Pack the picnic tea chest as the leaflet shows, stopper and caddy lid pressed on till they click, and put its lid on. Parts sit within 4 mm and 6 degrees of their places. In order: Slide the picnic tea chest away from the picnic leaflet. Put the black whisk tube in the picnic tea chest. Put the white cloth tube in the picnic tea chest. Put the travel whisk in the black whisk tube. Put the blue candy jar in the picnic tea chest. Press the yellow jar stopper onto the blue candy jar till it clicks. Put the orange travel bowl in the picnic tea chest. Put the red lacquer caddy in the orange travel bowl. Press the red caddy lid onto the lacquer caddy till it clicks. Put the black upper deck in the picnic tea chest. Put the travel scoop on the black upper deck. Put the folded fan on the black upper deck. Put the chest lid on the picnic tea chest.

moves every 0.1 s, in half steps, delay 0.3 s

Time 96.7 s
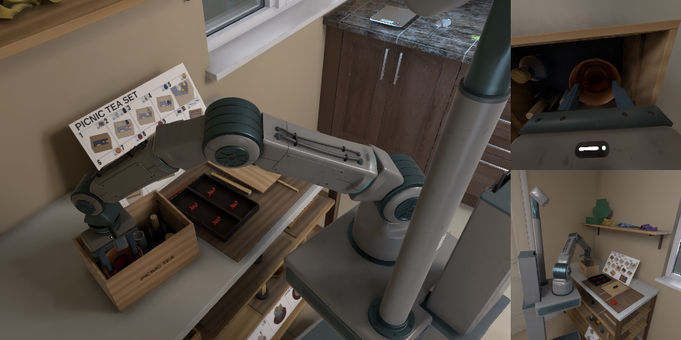C542 R412706397500600501427500432060e487602387

R557444541498510499500
R579476559500512500500
R588496566500514500500
R589502568500514500503
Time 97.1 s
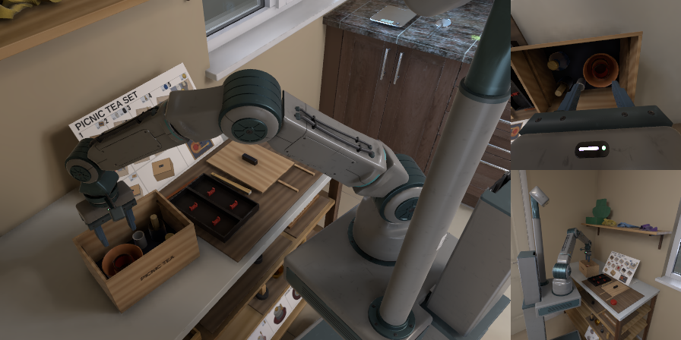C542 R416686400500600500425500434060e495590388

R589508568500514500500
R590510567498514499500
R588512566498512499500
R588512566500512500500e535476520
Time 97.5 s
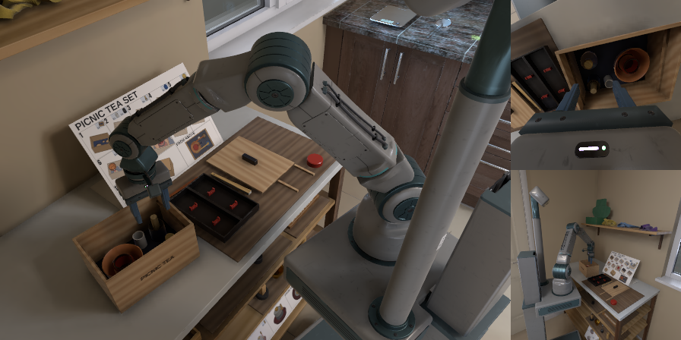C542 R435685415499600501418500442063e507578393

R588514566501514498500
R588516566501514498503
R587518567500514500500
R587516567500514500500
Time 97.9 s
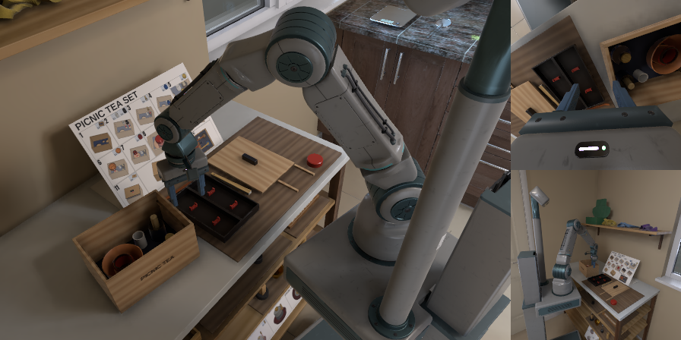C542 R454687429499600500413499450063e516571399

R587516564501512498500
R587518564501512498500
R588520566500514500500
R588520566500514500503
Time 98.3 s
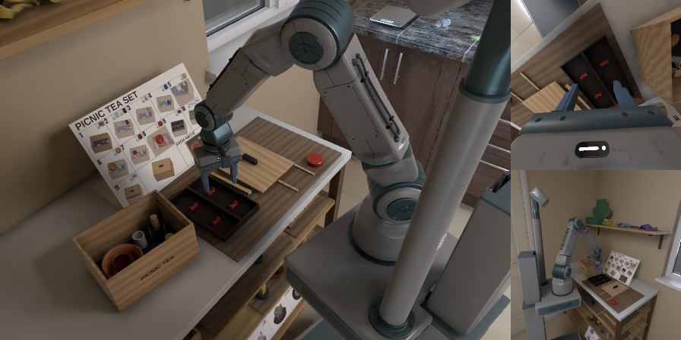C542 R473691444499600500409499460066e522567406

R587520564501514498500
R586520566501514498500
R586520566500512500500
R588520566500512500500
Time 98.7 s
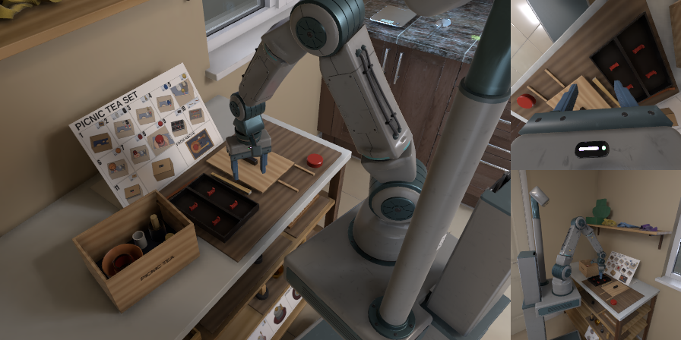C542 R492695458499600500405499469069e527566414

R588522566501514498500
R587524564501514498500
R586524566501512498500
R586522566500512500500
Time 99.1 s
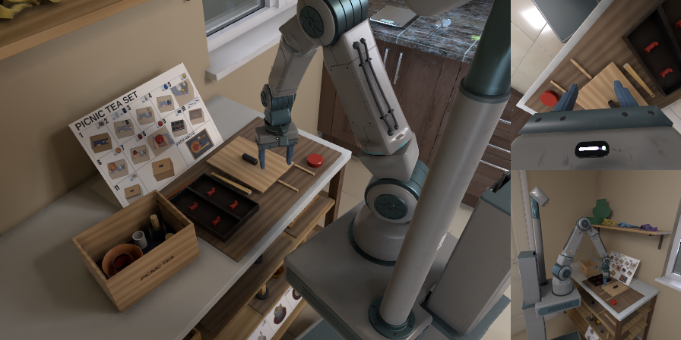C542 R511699473499600500402499478069e531566424

R585524563500514500500
R580524560501512498500
R564522548501510498500
R544518534501508498500
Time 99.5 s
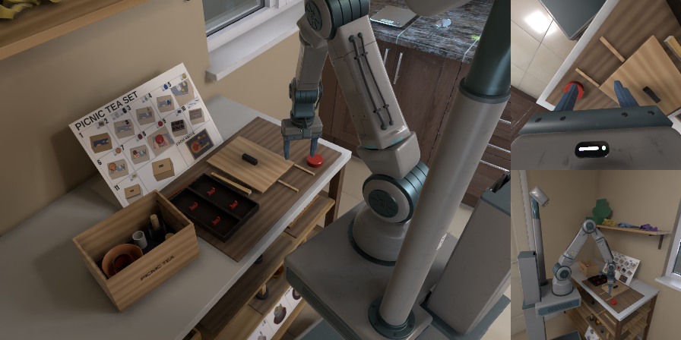C542 R530705487499600500401499488069e535570438

R524512517e502510518
Re497504505
R500500500502500501500
hold
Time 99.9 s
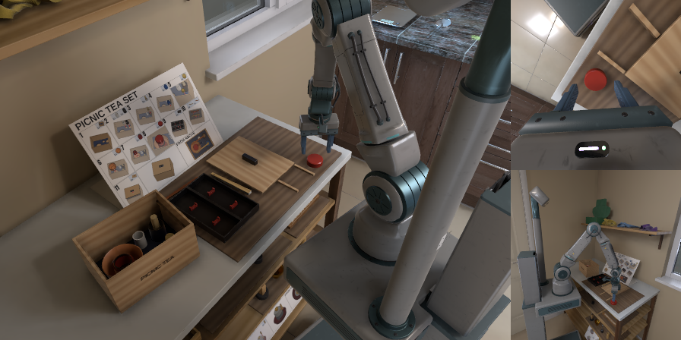C542 R542709497500600500400500495069e539574449

hold
R496522502
R493542503498500499500
R497546505
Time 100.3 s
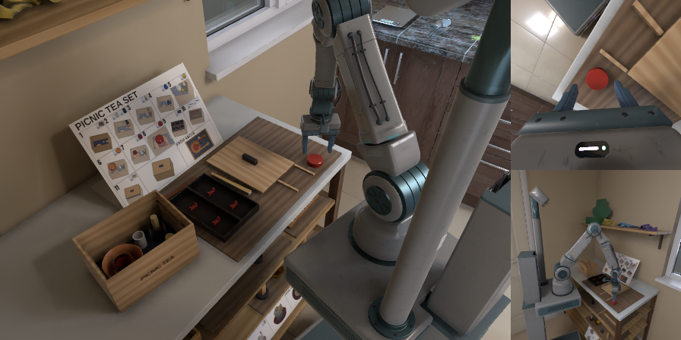C542 R543710497500600500400500495069e539575449

R498536503
R501520498
hold
R500500500
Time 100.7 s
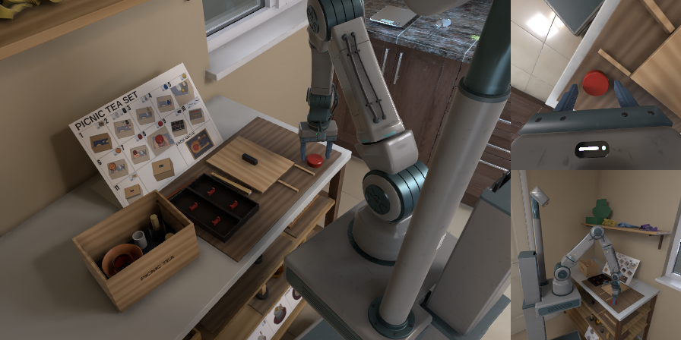C542 R542718497500600500400500495069e538579455

hold
R500500500500500500460
R500500500500500500460
R500500500500500500460
R500500500500500500490
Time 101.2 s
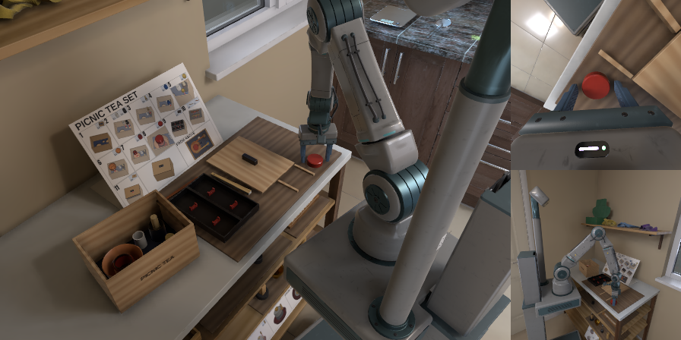C542 R542719497500600500400500495069e538581457

R500498500500500500490
R500498500500500500490
R500500500
hold
hold
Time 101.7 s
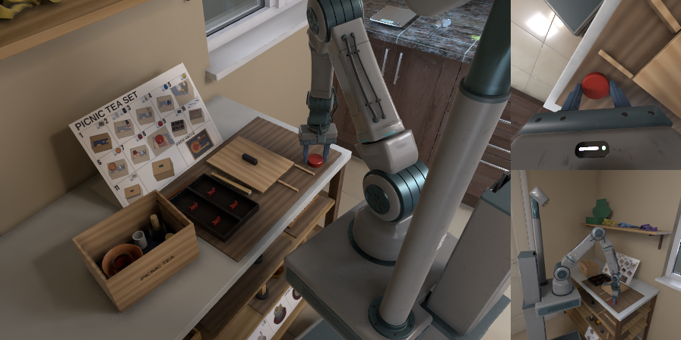C542 R542719497500600500400500495051e538581456

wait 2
R487478491500498500500
R472458477500494500500
R449452458500490500500
R427458443500488500500
R417464438500488500500
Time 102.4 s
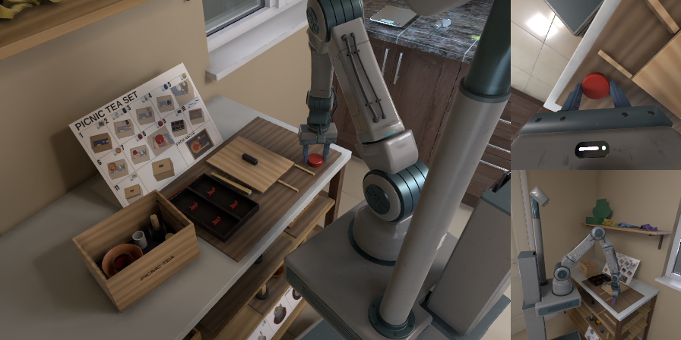C542 R541718497500600500400500495051e538579455

R415466437500488500500
R416468435499488502500
R414470434499486502500e477482432
R414470434497486500500
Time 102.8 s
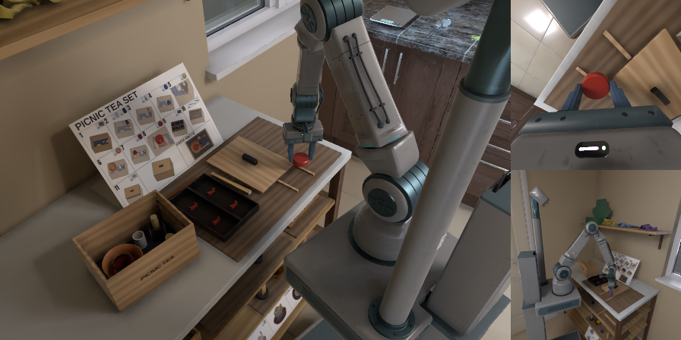C542 R527708486500600500401500486051e532572440

R414470434498488499500
R416472435500488500500
R415472437499486502500
R413472436499486502500
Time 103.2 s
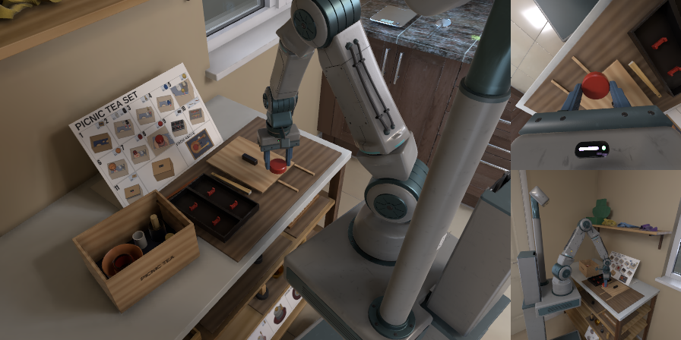C542 R508701471500600500403500476051e528568425

R414474434499486502500
R414474434500488500500
R415474437500488500500
R413476436499486502500
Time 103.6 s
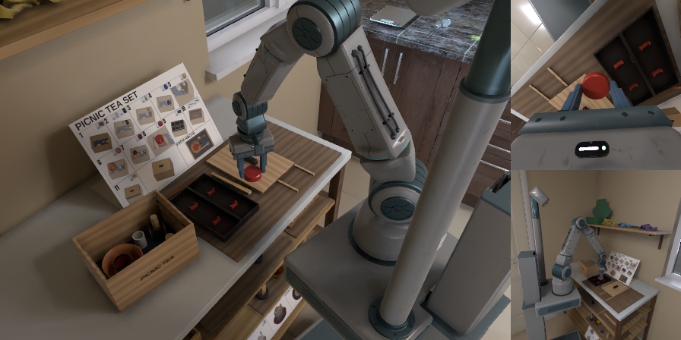C542 R490695457500600500406500467051e526566414

R414476434499486502500e477512464
R414476434500486500500
R413476436500486500500
R413478436500488500500
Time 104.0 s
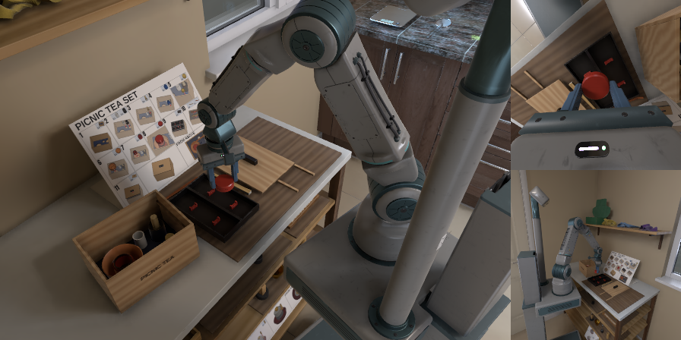C542 R471689443500600500409500458051e522567406

R414478434499488502500
R414480434499486502500
R413482436500486500500
R412484434500486500500
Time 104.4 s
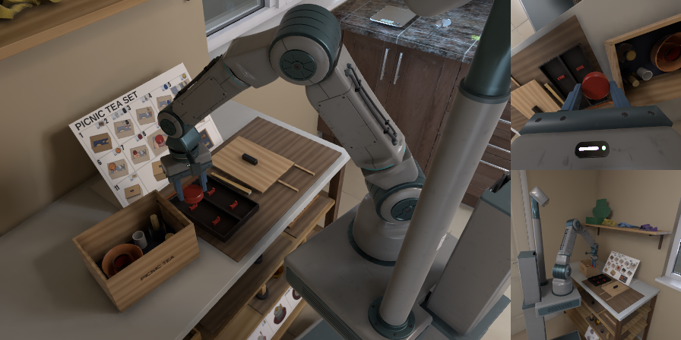C542 R452684428500600500414501449051e516570398

R411486432500486500500
R413488433499486502500
R415498437499488502500e450552474
R428524446500490500500
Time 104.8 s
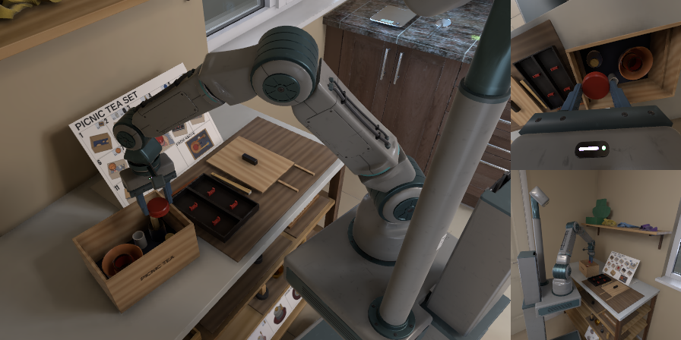C542 R433681414501600500419501441051e508577393

R446554459502490501500
R471582479
R491594496
R500582503
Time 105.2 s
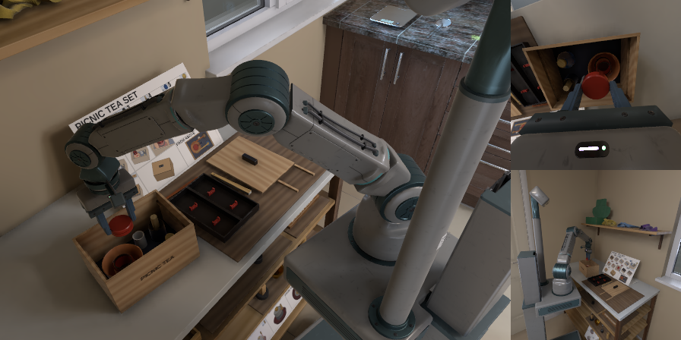C542 R415681400501600500425501434051e497588388

R502560501
R502532501
hold
hold
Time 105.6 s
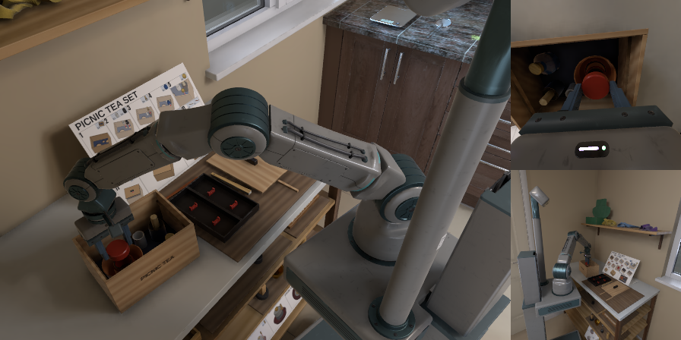C542 R412700397500600500427500432051e490598387

hold
R500506500
R499512502
R499516502
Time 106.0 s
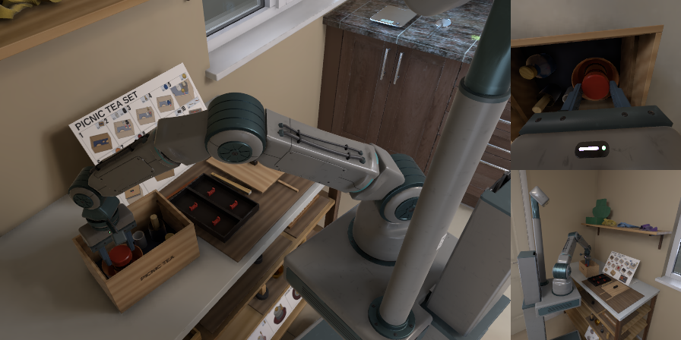C542 R412704397500600500427500432051e489600387

R500516500
R500516500
R500518500
R500518500
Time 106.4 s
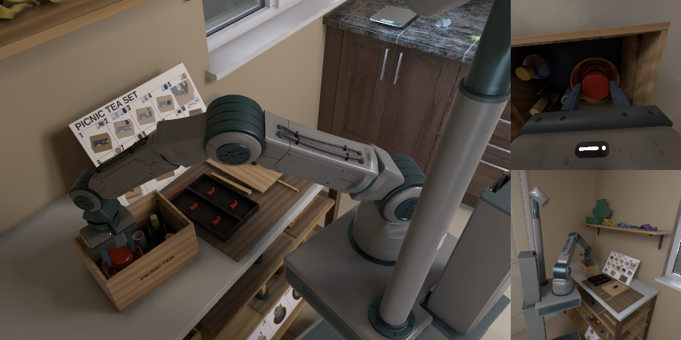C542 R412706397500600500427500432051e488601387

R500516500
R500518500
hold
hold
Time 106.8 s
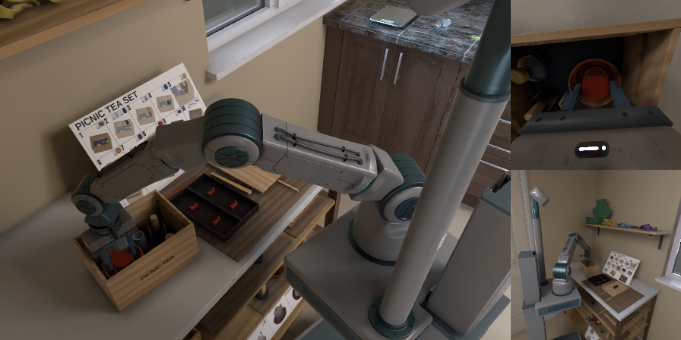C542 R412709397500600500427500432051e487603387

hold
R502504501
R503498500
R503490500
R501486498
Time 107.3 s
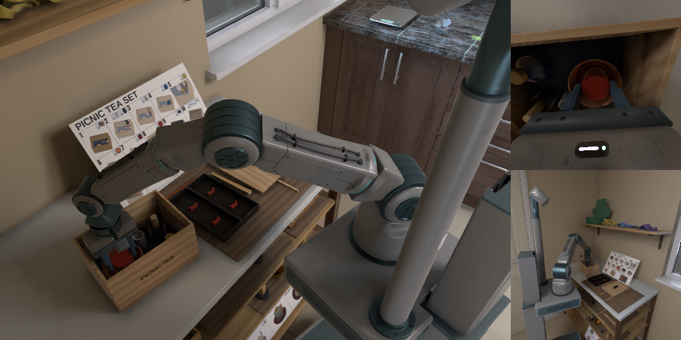C542 R412710397500600500427500432051e487603387

R500488500
hold
hold
hold
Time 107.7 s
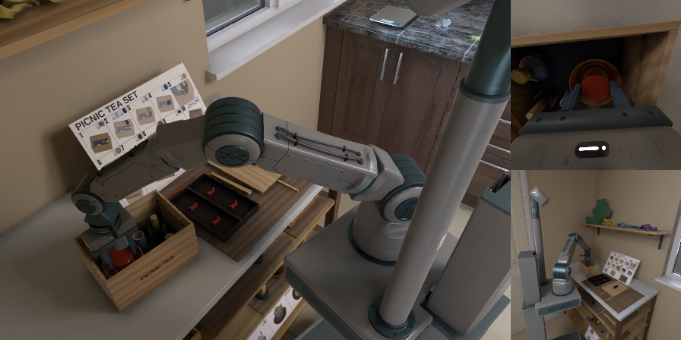C542 R412708397500600500427500432051e487602387

R500508500
R500516500
R500514500
hold
hold
